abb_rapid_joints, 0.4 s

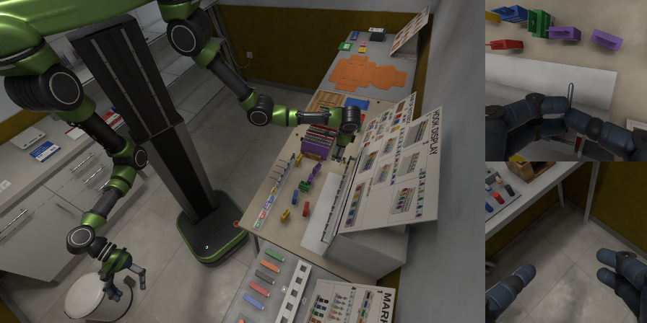R joints 46 -17 114 53 -85 50, 430 -398 195, 60 -22 -77, -34 -94 1, 64, tips 0 -41 145, 12 40 146, -12 40 146. L joints 38 30 64 -19 -88 -107, 528 562 177, 13 -32 -94, -35 87 -34, 0, tips 0 7 129, 12 -6 130, -12 -6 130. Torso joints 811. Base. Camera 829 -101 996, -55 32 -77, 61 78 -12
T_ROB_R: MoveAbsJ [45.9,-16.7,113.7,52.5,-85.1,50.0], vmax, fine, tool0;
T_ROB_R: g_MoveTo 64.0;
T_ROB_R: Set_thumb [0.0,-41.1,145.2];
T_ROB_R: Set_index [11.5,40.0,146.3];
T_ROB_R: Set_middle [-11.5,40.0,146.3];
T_ROB_L: MoveAbsJ [38.3,29.8,64.4,-19.0,-88.3,-106.7], vmax, fine, tool0;
T_ROB_L: g_MoveTo 0.0;
T_ROB_L: Set_thumb [0.0,6.7,128.5];
T_ROB_L: Set_index [11.5,-5.9,130.4];
T_ROB_L: Set_middle [-11.5,-6.1,130.4];
Set_torso [810.9];
Set_base [0.0,0.0,0.0];

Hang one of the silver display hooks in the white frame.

T_ROB_R: g_MoveTo 64.4;
T_ROB_R: Set_thumb [0.0,-41.4,145.3];
T_ROB_R: Set_index [11.5,40.4,146.3];
T_ROB_R: Set_middle [-11.5,40.4,146.3];
T_ROB_L: MoveAbsJ [37.9,32.0,60.8,-19.1,-86.7,-105.6], vmax, fine, tool0;
T_ROB_L: Set_thumb [0.0,-6.3,118.5];
T_ROB_L: Set_index [11.5,4.1,124.4];
T_ROB_L: Set_middle [-11.5,3.9,124.3];
